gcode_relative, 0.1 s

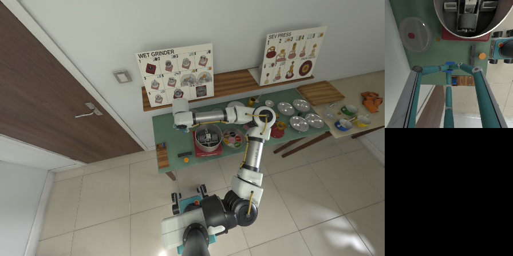R 551 -67 240, 15 -1 -99, -81 57 -13, 1, tips 0 -6 198, 4 2 199, -10 5 199. Base. Camera 121 -22 1013, 48 -12 -87, -25 -97 0

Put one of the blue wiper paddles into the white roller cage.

G91 G1 X-0.8 Y-23.9 Z7.9 A0.0 B0.5 C-1.0 S5.4
